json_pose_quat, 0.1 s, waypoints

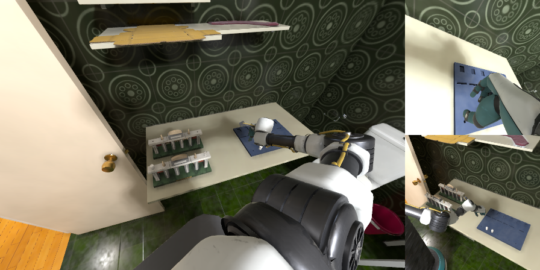R 335 -661 127, 3 2 -100, 63 -78 0, 18, tips 15 24 124, 15 70 125, 6 43 74, -10 40 66, -21 39 59. Base. Head -38 46. Camera 53 -57 764, 55 -43 -72, -62 -79 0
{"arm": {"position": [0.335, -0.661, 0.127], "rotation": [0.005, -0.943, -0.334, -0.017], "gripper": 0.018, "thumb": [0.015, 0.024, 0.124], "index": [0.015, 0.070, 0.125], "middle": [0.006, 0.043, 0.074], "ring": [-0.010, 0.040, 0.066], "little": [-0.021, 0.039, 0.059]}, "base": [0.000, 0.000, 0.000], "head": [-0.664, 0.800]}

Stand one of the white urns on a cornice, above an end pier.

{"arm": {"position": [0.279, -0.746, 0.108], "rotation": [0.007, -0.943, -0.332, -0.024], "ring": [-0.010, 0.039, 0.065], "little": [-0.022, 0.039, 0.060]}, "base": [0.000, 0.001, 0.001], "head": [-0.656, 0.800]}
